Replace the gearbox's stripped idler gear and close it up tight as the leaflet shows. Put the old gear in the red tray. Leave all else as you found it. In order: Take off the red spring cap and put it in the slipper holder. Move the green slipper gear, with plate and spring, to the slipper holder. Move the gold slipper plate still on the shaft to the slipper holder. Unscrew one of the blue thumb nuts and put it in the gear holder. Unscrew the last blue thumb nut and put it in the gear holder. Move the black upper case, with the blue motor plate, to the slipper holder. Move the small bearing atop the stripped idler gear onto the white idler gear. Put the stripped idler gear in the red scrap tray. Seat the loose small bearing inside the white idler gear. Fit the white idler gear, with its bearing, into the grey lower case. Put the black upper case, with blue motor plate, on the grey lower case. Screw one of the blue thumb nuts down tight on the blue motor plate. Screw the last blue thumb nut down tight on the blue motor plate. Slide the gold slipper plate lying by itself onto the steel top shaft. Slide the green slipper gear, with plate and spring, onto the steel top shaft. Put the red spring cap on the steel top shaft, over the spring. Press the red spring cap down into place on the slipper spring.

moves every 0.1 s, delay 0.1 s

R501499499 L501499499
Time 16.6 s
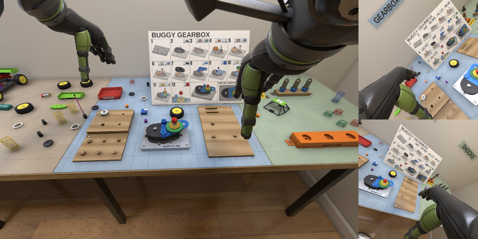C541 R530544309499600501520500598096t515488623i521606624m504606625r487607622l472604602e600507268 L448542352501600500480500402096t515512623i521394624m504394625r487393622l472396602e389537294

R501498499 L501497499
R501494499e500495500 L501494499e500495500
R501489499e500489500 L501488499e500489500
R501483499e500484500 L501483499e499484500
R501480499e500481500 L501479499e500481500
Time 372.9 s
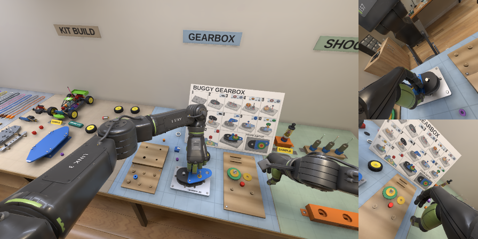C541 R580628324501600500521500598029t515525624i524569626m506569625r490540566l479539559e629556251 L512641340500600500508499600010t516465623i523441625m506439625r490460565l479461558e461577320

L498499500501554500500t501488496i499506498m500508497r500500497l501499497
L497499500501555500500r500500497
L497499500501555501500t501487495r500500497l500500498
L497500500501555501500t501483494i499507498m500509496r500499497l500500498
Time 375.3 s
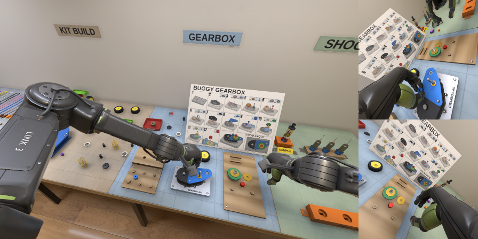C541 R580628324501600500521500598029t515525624i524569626m506569625r490540566l479539559e630556251 L512642340499600500424499435007t519463623i523440625m505441625r490457556l478458551e428553321

L500499499500500500500
hold
Lt492481492
L499499499500502500500
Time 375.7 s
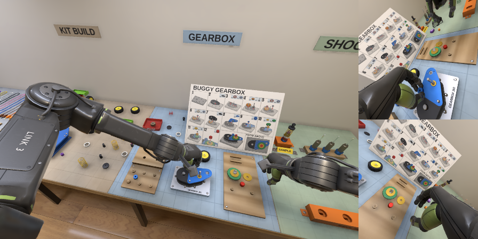C541 R580628324501600500521500598029t515525624i524569626m506569625r490540566l479539559e629556251 L512642340499600500424499435008t517464623i523440625m505441625r490457556l478458551e428553321

L499499499500504500500e499499500
L499499499500506500500e496502499
L499499499500507499500
L499498499500508499500
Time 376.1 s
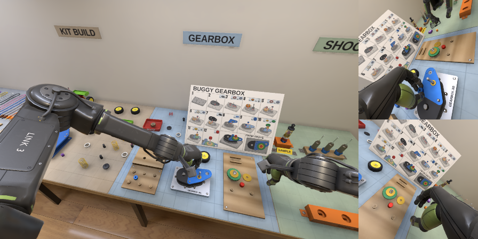C541 R580629324501600500521500598029t515525624i524569626m506569625r490540566l479539559e629556251 L512642340499600501420499440008t516464623i523441625m505441624r490457556l478458551e427553321

L499498499500508500500e500496500
L499499499500506500500
hold
hold
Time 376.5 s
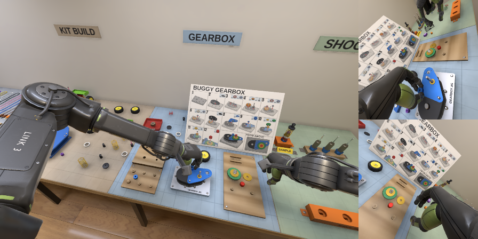C541 R580628324501600500521500598029t515525624i524569626m506569625r490540566l479539559e629556251 L512642340499600501415499447008t515464623i523441625m505441625r490457556l478458551e427553321

L499499499500501500500
hold
hold
hold
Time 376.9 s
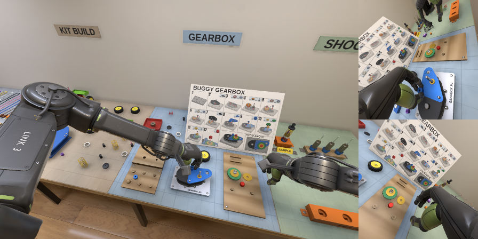C541 R580628324501600500521500598029t515525624i524569626m506569625r490540566l479539559e629556251 L512642340499600501415499447008t515464623i523441625m505441625r490457556l478458551e427552321

hold
L500498499
hold
hold
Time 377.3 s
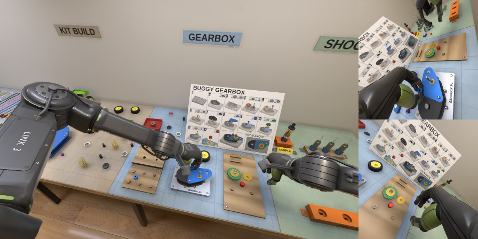C541 R580628324501600500521500598029t515525624i524569626m506569625r490540566l479539559e629556251 L512642340499600501415499447008t515464623i523441625m505441625r490457556l478458551e427552321

Lt496490496i499506498m500505498
L500498499500500500500t500499500i500501500m500501500
Lt500502500i500498500m500498500
L500499499t500503500i500496500m500496500
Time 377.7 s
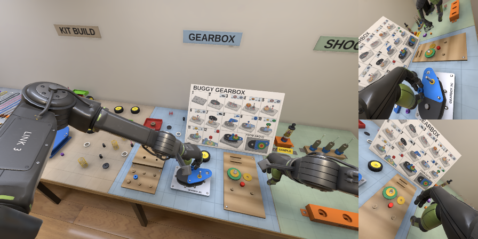C541 R580628324501600500521500598029t515525624i524569626m506569625r490540566l479539559e629556251 L512642340499600501415499447011t516466624i524440625m505440625r490457556l478458551e427552321

Lt499506500i500493500m500493500r500501502l500501501
Lt499508500m501493500r500502504l501502503
Lm501496500r500504505l501503504
Lt500501501i500500501m501500500r500501506l501501505
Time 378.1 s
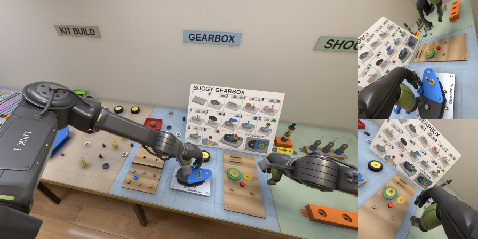C541 R580628324501600500521500598029t515525624i524569626m506569625r490540566l479539559e629556251 L512642340499600501415499447025t515473624i524433625m506433625r490458559l478460553e427552321

L499496499i500501500r500500504
L499493499r500499503l500500502
L499491499r500500502l500500502
L499492498500498500500r500500502
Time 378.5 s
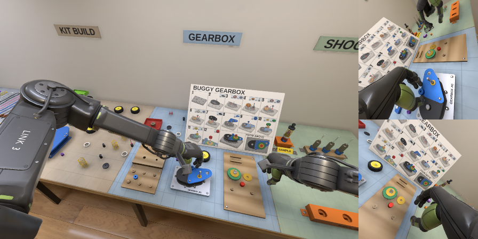C541 R580628324501600500521500598029t515525624i524569626m506569625r490540566l479539559e629556251 L512640340499600501415499447024t515472625i524434625m506433625r490459564l478461558e427550321

L498490499500490500500l500500502
L498488499500479500500r500501501
L497487499500465500500e506509502
L497487499500454500500
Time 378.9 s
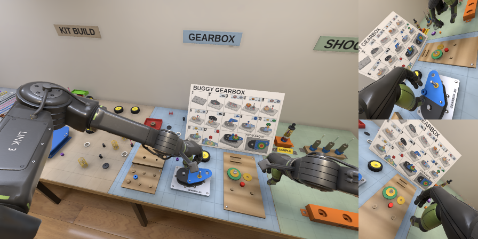C541 R580628324501600500521500598029t515525624i524569626m506569625r490540566l479539559e629556251 L512636340499600500429499430024t515472625i524434625m506433625r490460566l478461560e426552320

L495490499500450500500
L491495498500449500500
L487498498500448500500
L485499499500448500500
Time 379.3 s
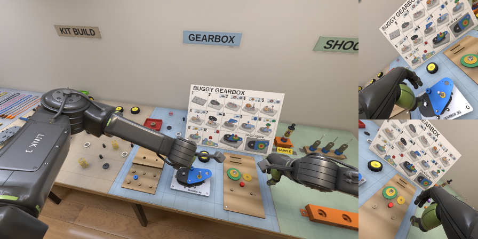C541 R580629324501600500521500598029t515525624i524569626m506569625r490540566l479539559e629556251 L508633339500600500504500400024t515472625i524434625m506433625r490460566l478461560e437559323

L482501498499448500500
L479502497499448501500e525507501
L477503496499449501500e523488502
L476502497499449501500e522476502
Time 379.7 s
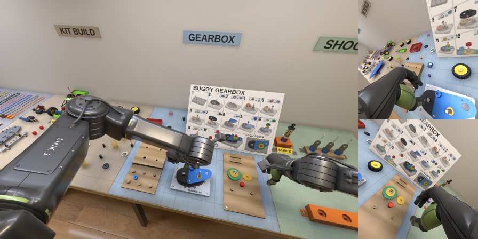C541 R580628324501600500521500598029t515525624i524569626m506569625r490540566l479539559e629556251 L500632338500600500572500430024t515472625i524434625m506433625r490460566l478461560e447559324

Re500500501 L474502497499448500500e516477500
L474500498500448500500e506487500
L473503497499449500500e494504501
Re500501501 L473502498499449500500e489501500
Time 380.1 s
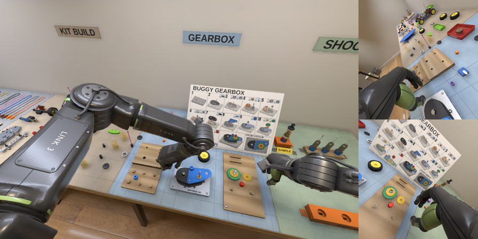C541 R580629324501600500521500598029t515525624i524569626m506569625r490540566l479539559e629557251 L489635337499600501600501499024t515472625i524434625m506433625r490460566l478461560e448556324

L473503497499448500500e485503500
L475500497500449499500e477505500
L475502497500449499500
L473503497500449500500
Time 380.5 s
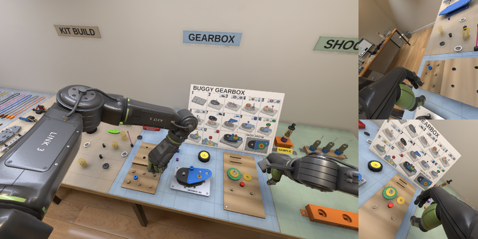C541 R580629324501600500521500598029t515525624i524569626m506569625r490540566l479539559e629556251 L480635336500600500579500561024t515472625i524434625m506433625r490460566l478461560e442555323

L474502498500449500500
L474503498500449499500
L475505498500450499500
L476506497499450499500
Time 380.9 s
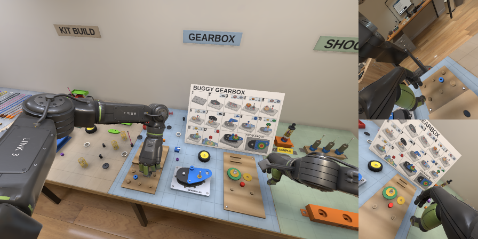C541 R580628324501600500521500598029t515525624i524569626m506569625r490540566l479539559e630556251 L470637335500600501515499599024t515472625i524434625m506433625r490460566l478461560e425559320

L477506497499449499500
L479506498500449499500
L482507498500450500500
L486507498499451500500
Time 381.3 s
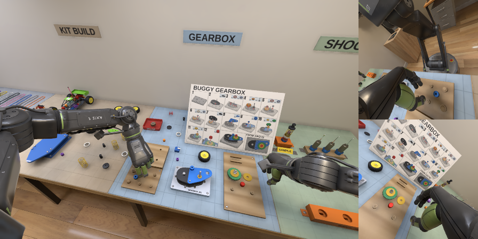C541 R580628324501600500521500598029t515525624i524569626m506569625r490540566l479539559e630556251 L461640335500600500443499582024t515472625i524434625m506433625r490460566l478461560e404561310

L488507498500460499500
L489507498500471499500
L492505498500485499500
L495504499
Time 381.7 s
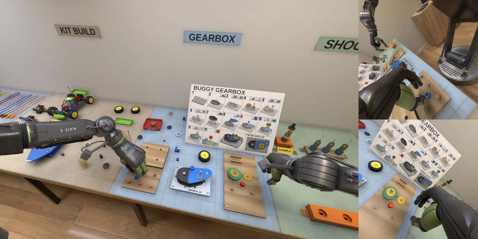C541 R581628324501600500521500598029t515525624i524569626m506569625r490540566l479539559e630556251 L456644334500600500409500541024t515472625i524434625m506433625r490460566l478461560e391562299

L496503499
L497502499
L498501499
hold
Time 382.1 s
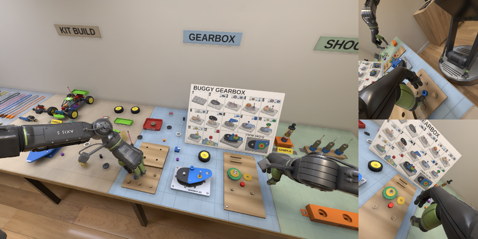C541 R580628324501600500521500598029t515525624i524569626m506569625r490540566l479539559e630556251 L454645334500600500408500540024t515472625i524434625m506433625r490460566l478461560e389563297

hold
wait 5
L501499499
hold
hold
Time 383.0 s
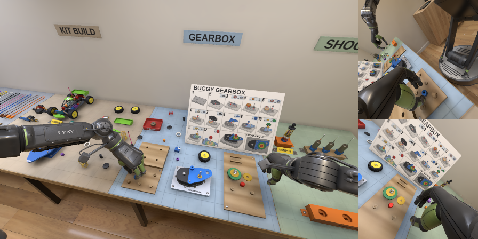C541 R581628324501600500521500598029t515525624i524569626m506569625r490540566l479539559e630556251 L454645334500600500409500540024t515472625i524434625m506433625r490460566l478461560e389563297

hold
L500502499
L500507499
L500511499500499501500
L500513499
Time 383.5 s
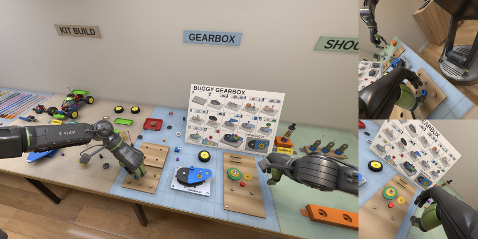C541 R581628324501600500521500598029t515525624i524569626m506569625r490540566l479539559e630556251 L454648334500600500408500540024t515472625i524434625m506433625r490460566l478461560e390564298

L501511499
L501507499
hold
hold
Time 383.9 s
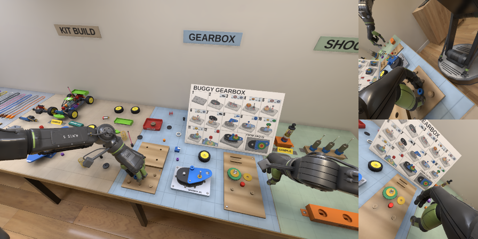C541 R580628324501600500521500598029t515525624i524569626m506569625r490540566l479539559e630556251 L455652334500600500408500540023t515472625i523436625m506433625r490460566l478461560e391566299

L500500499i500498501
hold
Lt500494500i500503501m500505500
Li500504500
Lt500495500i500505500m500505500
Lt500497499i500502499m500501500
Lt501493498i500504499m500503499r500499499l501500499
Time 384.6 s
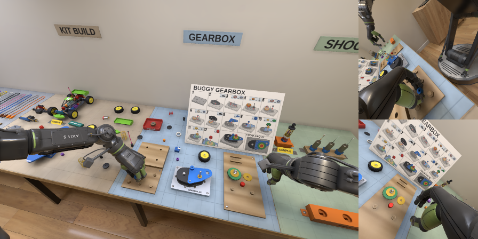C541 R581628324501600500521500598029t515525624i524569626m506569625r490540566l479539559e630556251 L455652334499600500408500540014t515467625i523439626m506438625r490460566l478461560e391566299

Lt501488496i499506498m499505498r500500497l501500497
Lt501487496i499507498m499506497
Lr500500497l501500497
Li499507498m500506498r500500497l501500497
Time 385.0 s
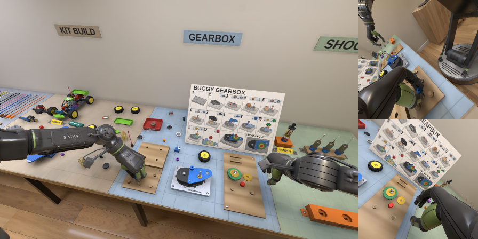C541 R580628324501600500521500598029t515525624i524569626m506569625r490540566l479539559e630556251 L455652334499600500408500540009t515464624i524441625m506439625r490460563l479461557e391566299

Lr500500497
Lr500500497l500500498
L500498499
L500494499i499505498m500505498r500499497l500499498
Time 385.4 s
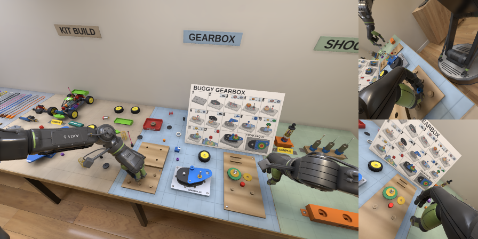C541 R580628324501600500521500598029t515525624i524569626m506569625r490540566l479539559e630556251 L455652334499600500408500540009t515465624i524442625m506440625r490460559l479461554e391566299

L501489499t501489497
L506483498t501490497m500504498l500499498
L513478497r499499499
L524474496t501491497l500499499e505487507
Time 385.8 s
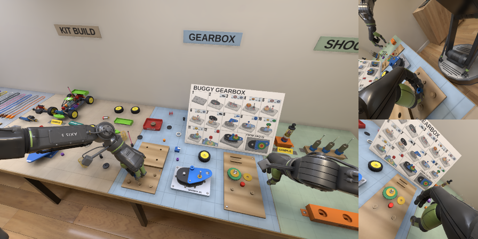C541 R581628324501600500521500598029t515525624i524569626m506569625r490540566l479539559e630556251 L456648334499600500408500540009t515465624i524441625m506440625r491459557l479460552e390564298

L533473495r499498499
L540475494
L544479494500500499500t501489496m500505498
L547487493t501488496
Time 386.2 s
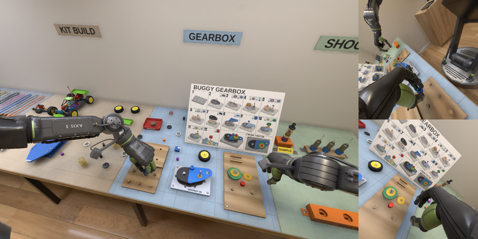C541 R581628324501600500521500598029t515525624i524569626m506569625r490540566l479539559e630556251 L468637333499600500408499540009t515465624i524442625m506440625r490458556l478459551e394558302

L548493493i499506498m500506498
L549497493
L548498493i498507498
L545500493
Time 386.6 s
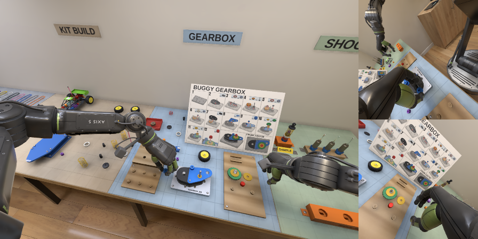C541 R580628324501600500521500598029t515525624i524569626m506569625r490540566l479539559e630556251 L489634330499600500408499540009t515464624i524441625m506440625r490458556l478459551e406557311

L540501494
L532502495
L524503496
L516502497500500499500t500490497i499506498m500505498
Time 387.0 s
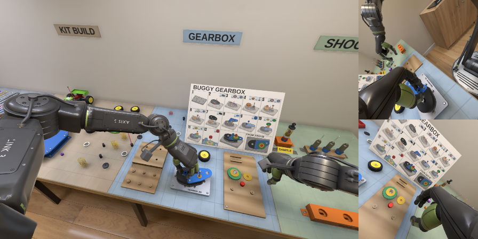C541 R580628324501600500521500598029t515525624i524569626m506569625r490540566l479539559e629556251 L508634328499600500408499540009t515464624i523441625m506440625r490458556l478459551e421558319

L509501498
hold
L500499499t501491497i499505498
hold
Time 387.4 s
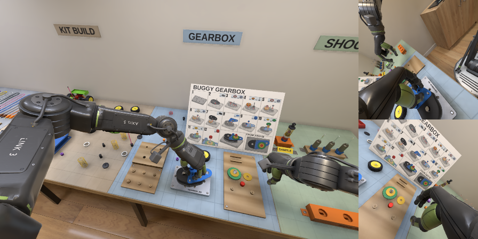C541 R580628324501600500521500598029t515525624i524569626m506569625r490540566l479539559e629556251 L511635328500600500408500540009t514465624i523442625m506440625r490458556l478459551e424558320

Lm500504498
Lt501490497m500505498
Lt501488496i499506498m500506497
hold
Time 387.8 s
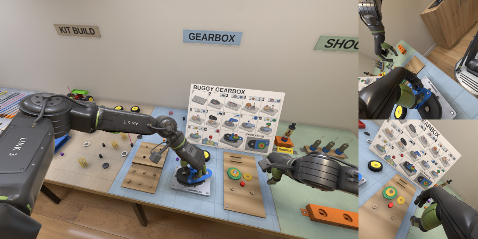C541 R580628324501600500521500598029t515525624i524569626m506569625r490540566l479539559e630556251 L512635327500600500408500540009t515465624i523442625m506440625r490458556l478459551e424558320

hold
hold
hold
L498499499
hold
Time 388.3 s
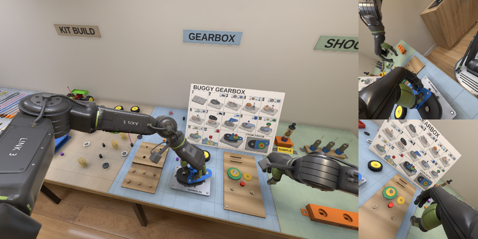C541 R580628324501600500521500598029t515525624i524569626m506569625r490540566l479539559e629556251 L512635328500600500408500540009t515465624i524442625m507440624r490458556l478459551e424558320

hold
hold
L497501498
L496503497
L495505496500501500500
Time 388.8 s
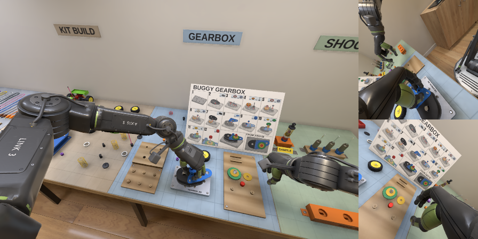C541 R580628324501600500521500598029t515525624i524569626m506569625r490540566l479539559e629556251 L511636327500600500408500540009t515465624i524442625m507440624r490458556l478459551e423558320

L494507496
L495506497
L498504498
hold
